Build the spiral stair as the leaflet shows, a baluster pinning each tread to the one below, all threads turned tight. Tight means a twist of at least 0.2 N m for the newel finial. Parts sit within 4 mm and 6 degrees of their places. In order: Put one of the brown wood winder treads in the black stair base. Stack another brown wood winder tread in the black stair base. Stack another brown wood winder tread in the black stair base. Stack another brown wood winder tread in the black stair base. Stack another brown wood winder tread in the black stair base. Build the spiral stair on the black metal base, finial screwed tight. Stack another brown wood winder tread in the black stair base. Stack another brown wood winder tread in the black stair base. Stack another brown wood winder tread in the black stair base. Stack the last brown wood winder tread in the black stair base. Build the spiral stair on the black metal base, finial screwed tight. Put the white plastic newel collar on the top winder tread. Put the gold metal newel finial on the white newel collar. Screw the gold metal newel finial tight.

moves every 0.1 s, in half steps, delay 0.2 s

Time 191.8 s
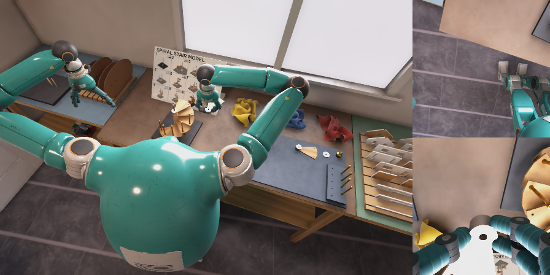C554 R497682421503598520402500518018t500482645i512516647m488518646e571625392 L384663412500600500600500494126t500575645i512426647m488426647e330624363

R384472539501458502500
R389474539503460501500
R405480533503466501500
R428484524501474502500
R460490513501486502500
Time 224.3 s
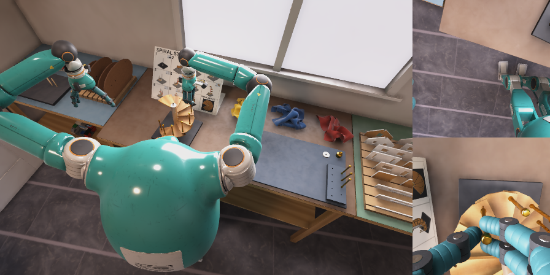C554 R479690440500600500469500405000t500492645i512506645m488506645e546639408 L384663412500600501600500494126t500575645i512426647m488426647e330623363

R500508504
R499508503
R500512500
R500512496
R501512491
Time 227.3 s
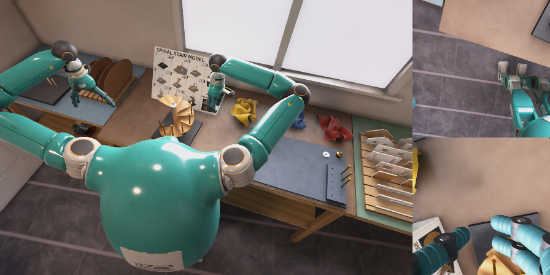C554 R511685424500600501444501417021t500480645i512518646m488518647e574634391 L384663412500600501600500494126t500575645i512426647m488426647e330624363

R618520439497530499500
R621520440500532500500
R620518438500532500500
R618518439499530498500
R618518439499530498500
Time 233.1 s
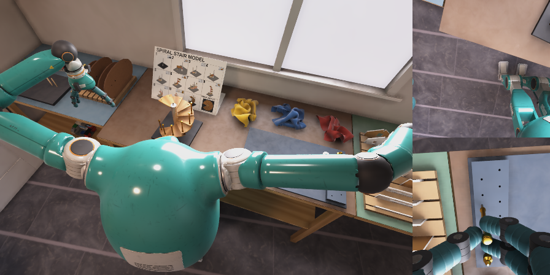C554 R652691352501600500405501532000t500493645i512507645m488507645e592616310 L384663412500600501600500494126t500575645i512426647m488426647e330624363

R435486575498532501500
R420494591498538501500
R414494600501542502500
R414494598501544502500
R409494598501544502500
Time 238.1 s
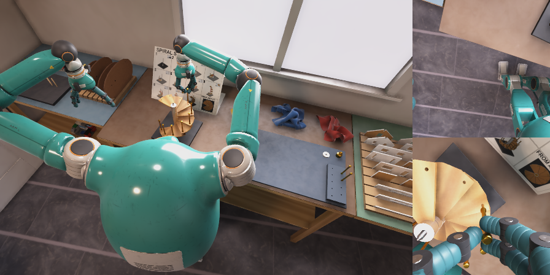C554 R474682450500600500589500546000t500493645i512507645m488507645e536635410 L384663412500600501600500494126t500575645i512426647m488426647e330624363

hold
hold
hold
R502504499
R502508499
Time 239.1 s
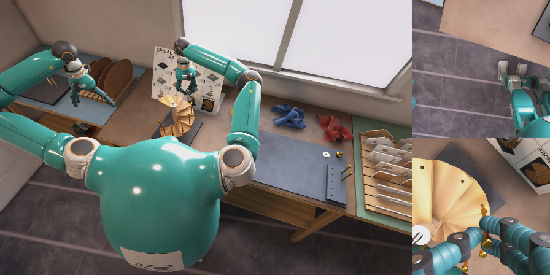C554 R474685449500600500589500546000t500493645i512507645m488507645e537636410 L384663412500600501600500494126t500575645i512426647m488426647e330624363

hold
R498492501
R496486501
R496486501
R499490503
R499492503
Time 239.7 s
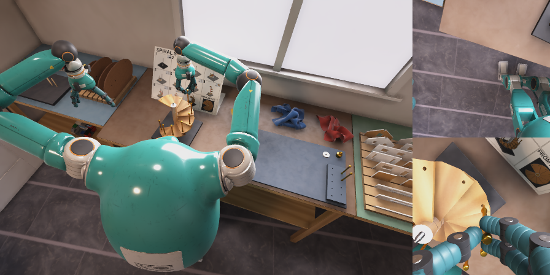C554 R474684450500600500589500546000t500493645i512507645m488507645e537635410 L384663412500600501600500494126t500575645i512426647m488426647e330624363

R499492503
R500496500
hold
hold
hold
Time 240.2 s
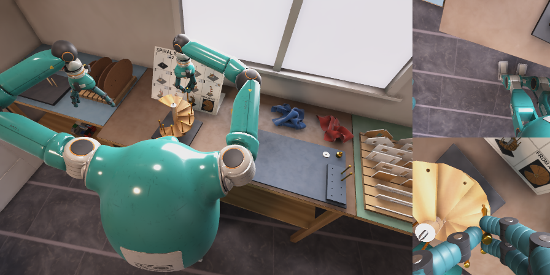C554 R473682450500600500589500546000t500493645i512507645m488507645e536634410 L384663412500600501600500494126t500575645i512426647m488426647e330624363

hold
hold
hold
hold
hold
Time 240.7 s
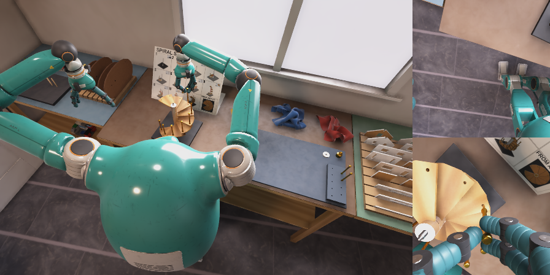C554 R473682450500600500589500546000t500493645i512507645m488507645e536634410 L384663412500600501600500494126t500575645i512426647m488426647e330624363

hold
R499500503
hold
R498500501
hold
hold
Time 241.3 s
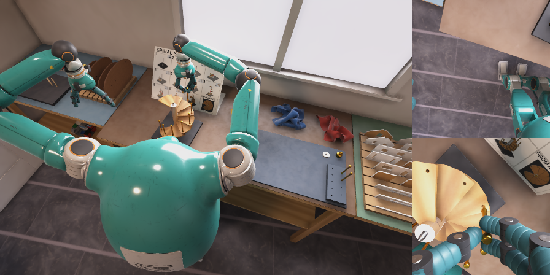C554 R473682450500600500589500546000t500493645i512507645m488507645e536635410 L384663412500600501600500494126t500575645i512426647m488426647e330624363

hold
hold
hold
R500502500
R499504498
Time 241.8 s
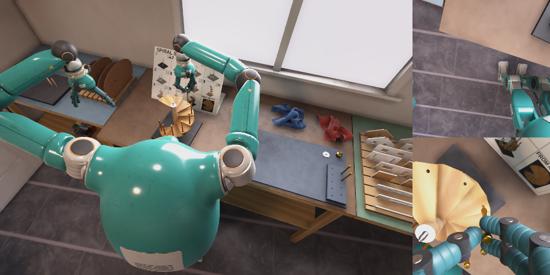C554 R473682450500600500589500546000t500493645i512507645m488507645e536634410 L384663412500600501600500494126t500575645i512426647m488426647e330624363

R501506497
R501506497e504496499
R501510497
R499512498
R500510500
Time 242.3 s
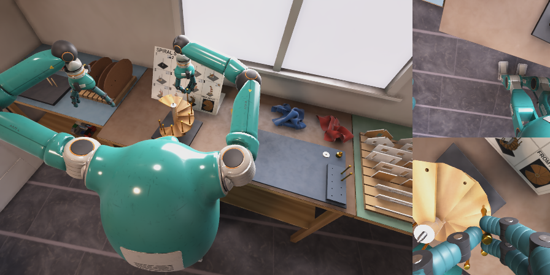C554 R473683450500600500589500546000t500493645i512507645m488507645e536635410 L384663412500600501600500494126t500575645i512426647m488426647e330624363

R500504500
hold
hold
R504506499
R505514496
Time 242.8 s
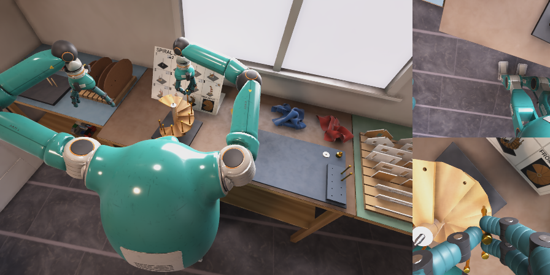C554 R473685450500600500589500546000t500493645i512507645m488507645e536635410 L384663412500600501600500494126t500575645i512426647m488426647e330624363

R503518497
R502518499
R500514500
R498508501
R497506503
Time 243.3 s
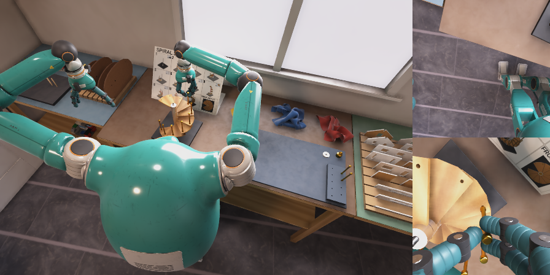C554 R474688449500600500589500546000t500493645i512507645m488507645e538637410 L384663412500600501600500494126t500575645i512426647m488426647e330624363

R494506507
R494504507
R495500504
R497500503
hold
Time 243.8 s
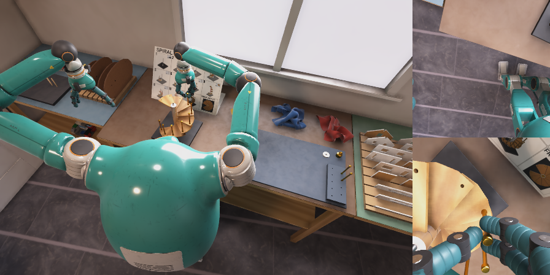C554 R473690450500600500589500546000t500493645i512507645m488507645e536638411 L384663412500600501600500494126t500575645i512426647m488426647e330624363

hold
hold
R499500498t500489501i500510501m500510501
R501500497t500488501i500511501m500511501
R501502497i500510501
Rt500496500
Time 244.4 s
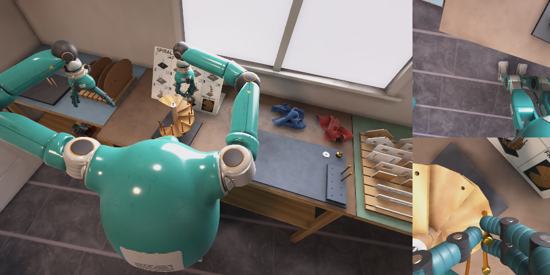C554 R473690450500600500589500546001t500490645i512508646m488508646e536638411 L384663412500600501600500494126t500575645i512426647m488426647e330624363

R500500500
Rm500501500
hold
hold
R499482498
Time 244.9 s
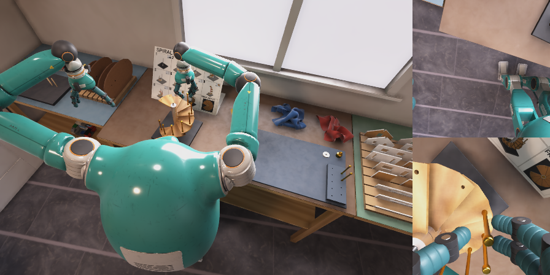C554 R473690450500600500589500546020t500481646i512518647m488518646e536638411 L384663412500600501600500494126t500575645i512426647m488426647e330624363

R501462497
R507444495
R518438491500502500500
R541456480500506500500
R569480467500508500500e573484478
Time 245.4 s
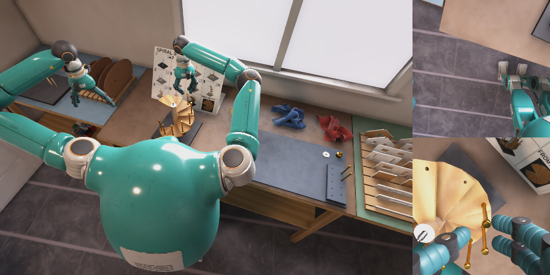C554 R474681449500600500589500546020t500481646i512518647m488518646e536635410 L384663412500600501600500494126t500575645i512426647m488426647e330624363

R594502455500512500500
R610510446500514500500
R617516442500514500500
R615520442497514499500
R615522442497516499500
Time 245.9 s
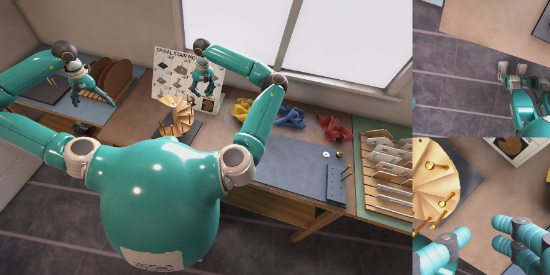C554 R493678440500600501593500538020t500481646i512518647m488518646e557632402 L384663412500600501600500494126t500575645i512426647m488426647e330624363

R615520442500516500500
R617520442500514500500e589494397
R617522442497514499500e576488391
R617522442497514499500
R615522442500514500500
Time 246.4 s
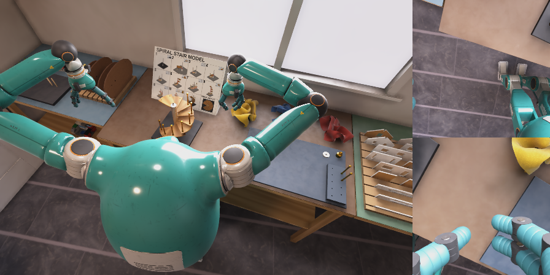C554 R528684422500600501597500523020t500481646i512518647m488518646e585633379 L384663412500600501600500494126t500575645i512426647m488426647e330624363

R613520443500514500500
R615520442499514498500
R615520442499514498500
R617520442500514500500
R615520442500514500500
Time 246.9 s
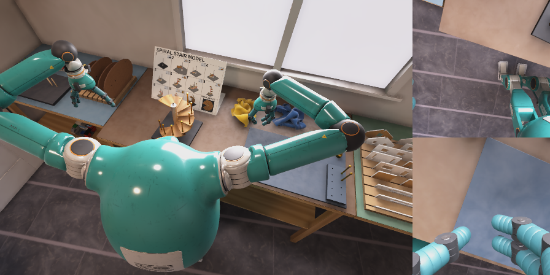C554 R559690407500600501600500510020t500481646i512518647m488518646e598628346 L384663412500600501600500494126t500575645i512426647m488426647e330624363

R615522442499516498500
R615522442499514498500e484476431
R617520442500514500500
R617520442500514500500
R617522442499516498500
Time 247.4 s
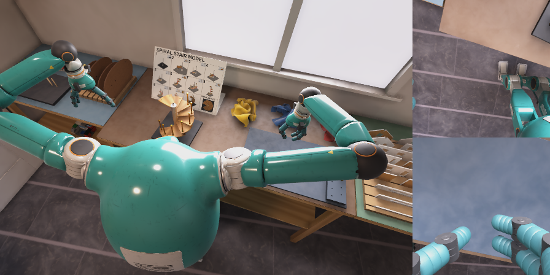C554 R590696391500600501600500496020t500481646i512518647m488518646e595618320 L384663412500600501600500494126t500575645i512426647m488426647e330624363

R616520444499516498500
R615520442500514500500
R614520441500514500500
R615520442499514498500
R613522443499514498500
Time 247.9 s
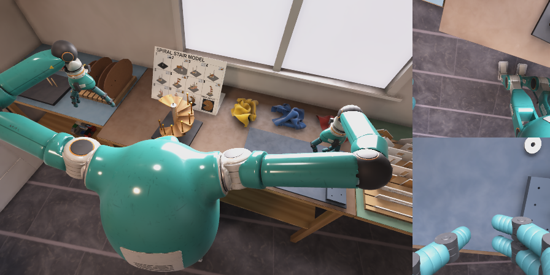C554 R622702375499600500598501482020t500481646i512518647m488518646e592615312 L384663412500600501600500494126t500575645i512426647m488426647e330623363

R608522447501514497500
R592522456501512497500
R568524465500508500500
R536516482
R511506496499502498500
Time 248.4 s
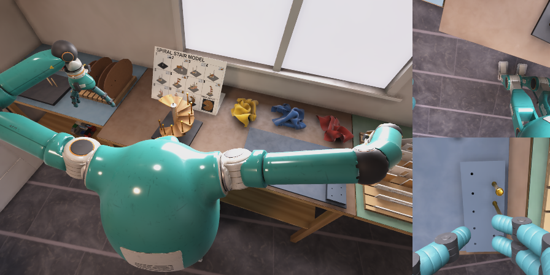C554 R650708361500600501595501470020t500481646i512518647m488518646e595619318 L384663412500600501600500494126t500575645i512426647m488426647e330623363

R500500500
hold
R500504500
R501524502
R503546503
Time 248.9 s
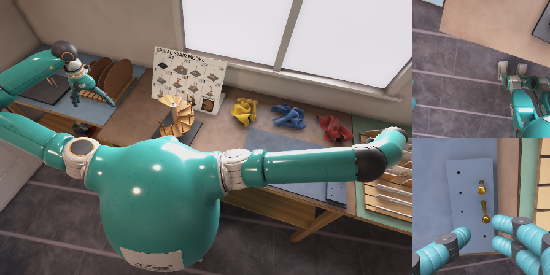C554 R653709360500600500595500469020t500481646i512518647m488518646e596621320 L384663412500600501600500494126t500575645i512426647m488426647e330623363

R503552503
R503546501
R500526500
hold
hold
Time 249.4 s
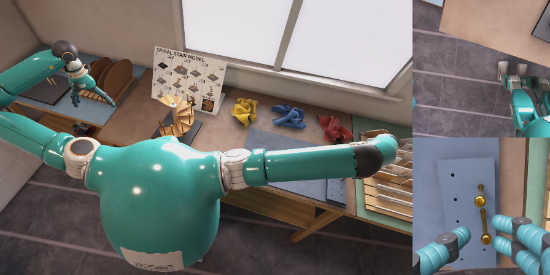C554 R654719360500600500595500469020t500481646i512518647m488518646e598625324 L384663412500600501600500494126t500575645i512426647m488426647e330623363

hold
Rt500508500i500494500m500495501
Rt500509499i500493500m500494500
Rt500510499i500493500m500493500
Ri500492498m500492498
Ri500494499
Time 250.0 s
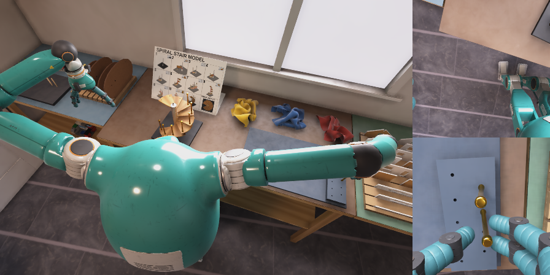C554 R653720360500600500595500469011t500487646i512514647m488515647e598625325 L384663412500600501600500494126t500575645i512426647m488426647e330623363

hold
Rm500498500
hold
hold
R500494500
R500486500
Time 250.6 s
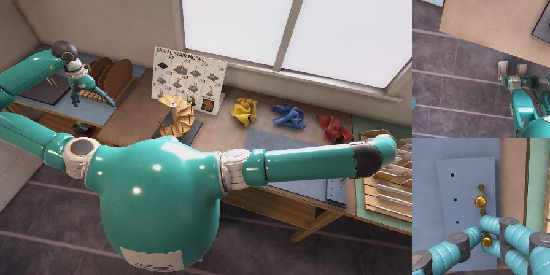C554 R653720360500600500595500469000t500492645i512507646m488507646e598625325 L384663412500600501600500494126t500575645i512426647m488426647e330623363

R500476500
R500468500
R499460498
R499448498
R498426501e489486472
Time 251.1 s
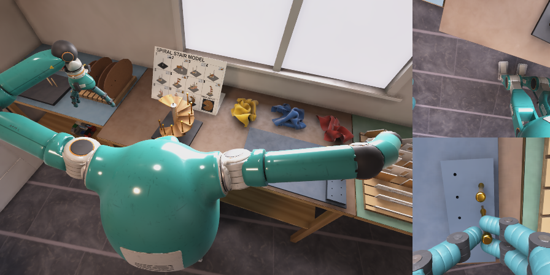C554 R653714360500600500595500469000t500492645i512506646m488506646e598623323 L384663412500600501600500494126t500575645i512426647m488426647e330623363

R498408501e488486470
R496402501
R488408502
R466434518498496501500
R441460531498494501500
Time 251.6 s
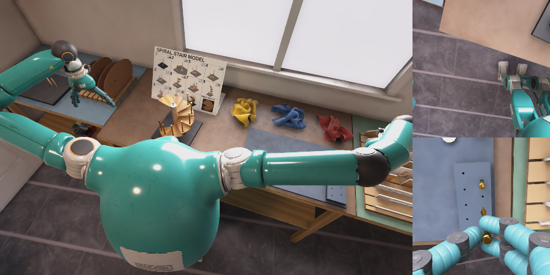C554 R653692360501600500595500469000t500492645i512506646m488506646e595619316 L384663412500600501600500494126t500575645i512426647m488426647e330624363

R417476545500492500500
R399478554500490500500
R392478559501490502500
R388480561501490502500e498498494
R390480560501490502500
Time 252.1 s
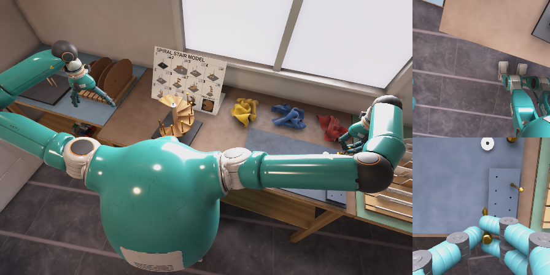C554 R632682371501600500597499476000t500492645i512506646m488506646e591614310 L384663412500600501600500494126t500575645i512426647m488426647e330624363

R390480560501490502500
R390480558499490503500
R390480560499490503500
R390480560501490502500
R388480561501490502500
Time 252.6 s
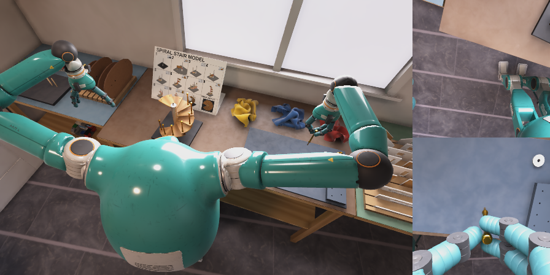C554 R602676387501600500599499485000t500492645i512506646m488506646e591614312 L384663412500600501600500494126t500575645i512426647m488426647e330624363

R388478561501490502500
R392480559499490503500
R390480558498490501500
R390480560500490500500e503540619
R390478560501490502500e490532622
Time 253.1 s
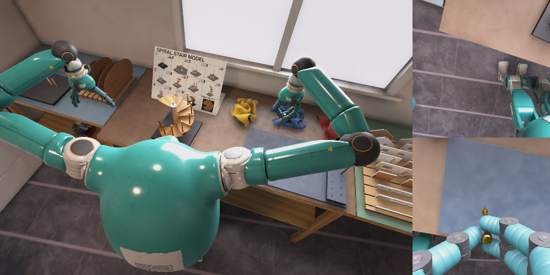C554 R572671403500600500600500494000t500492645i512506646m488506646e597621330 L384663412500600501600500494126t500575645i512426647m488426647e330624363

R388478561501490502500e475528628
R390480558498490501500e459518627
R390478558500490500500e447492611
R390480558501490502500e435472598
R388478561501488502500e426458587
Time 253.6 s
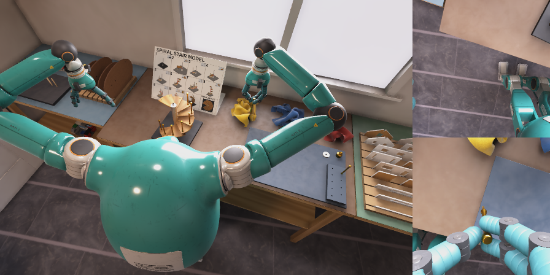C554 R543665419501600499600499504000t500492645i512506646m488506646e592629364 L384663412500600501600500494126t500575645i512426647m488426647e330624363

R390480560500488500500e419466583
R390478558501490502500e413464575
R390480558501490502500e407468569
R393480557502490499500e402480564
R404480550503490501500e406488552
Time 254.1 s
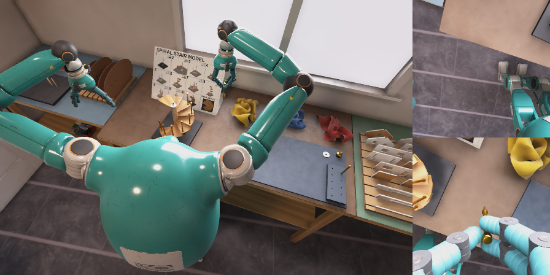C554 R512659435500600499599500514000t500492645i512506646m488506646e571620389 L384663412500600501600500494126t500575645i512426647m488426647e330624363

R422486541501492502500e420492538
R454492524
hold
hold
hold
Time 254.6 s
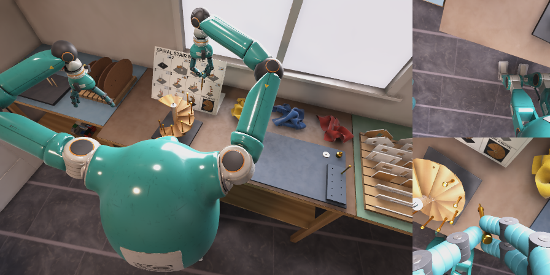C554 R492656446500600499598500520000t500492645i512506646m488506646e549616401 L384664412500600500600500494126t500575645i512426647m488426647e330624363

hold
hold
B500500504
B503499516
B506498534
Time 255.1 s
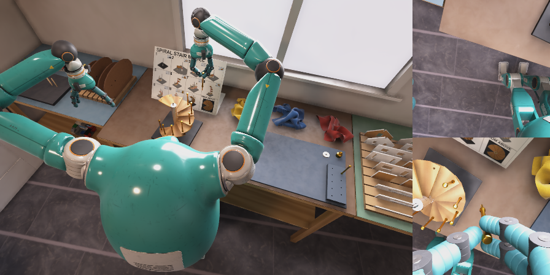C554 R493655446500600500598500520000t500492645i512506646m488506646e549616401 L384663412500600501600500494126t500575645i512426647m488426647e330624363

R499500503 B509496550
B510496558
B510496560
B509496553
B506497540
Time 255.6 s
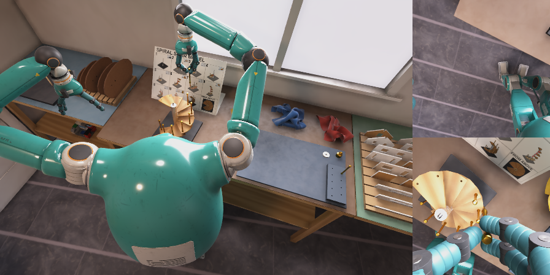C554 R475655453500600499593500536000t500492645i512506646m488506646e540616416 L373663403500600501600500510126t500575645i512426647m488426647e327624348

B503499521
hold
hold
hold
hold
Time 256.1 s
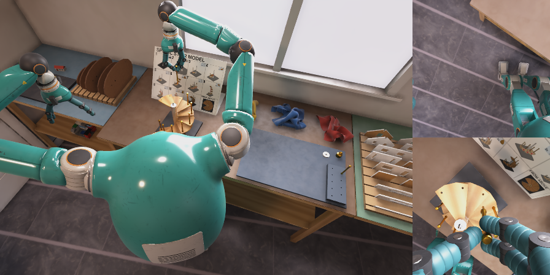C554 R463655456500600500589500545000t500492645i512506646m488506646e529616428 L367663396500600501598500520126t500575645i512426647m488426647e327624334

hold
hold
R500528500
R501554502
R501566504
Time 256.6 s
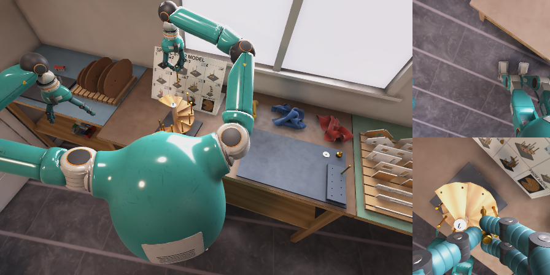C554 R463655456500600500589500545000t500492645i512506646m488506646e530616427 L367663396500600501598500519126t500575645i512426647m488426647e327624334

R501560504
R501550502
R500536500
R500522500
R502518499
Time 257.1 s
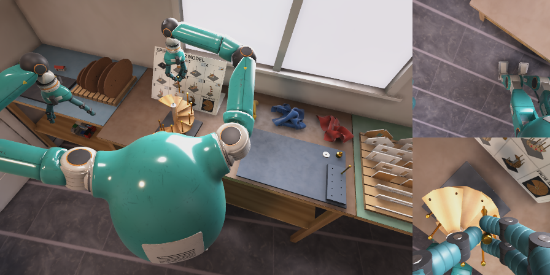C554 R463671457500600499589500545000t500492645i512506646m488506646e532624430 L367663396500600501598500519126t500575645i512426647m488426647e327624334

R500512500
R500508500
R500504500
hold
hold
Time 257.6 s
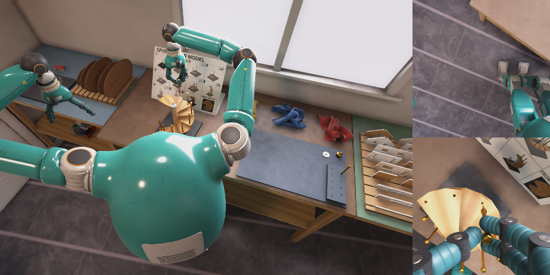C554 R464675456500600500589500545000t500492645i512506646m488506646e533626430 L367663396500600501598500519126t500575645i512426647m488426647e327624334

hold
hold
hold
R503500501
hold
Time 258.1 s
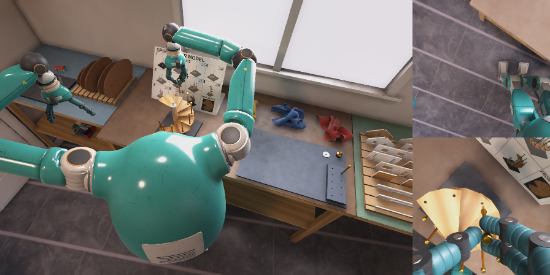C554 R464675457500600500589500545000t500492645i512506646m488506646e533626430 L367663396500600501598500519126t500575645i512426647m488426647e327624334

hold
hold
R498502501
R498506501
R496508501
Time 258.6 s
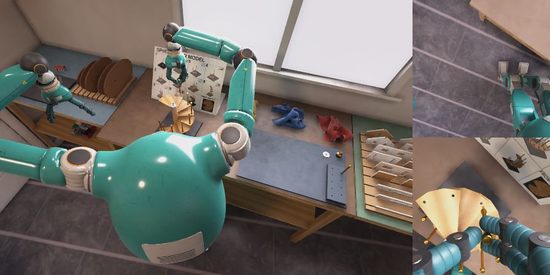C554 R464675457500600500589500545000t500492645i512506646m488506646e533626430 L367663396500600501598500519126t500575645i512426647m488426647e327624334

R496508501
R497506503
R499506503
hold
hold
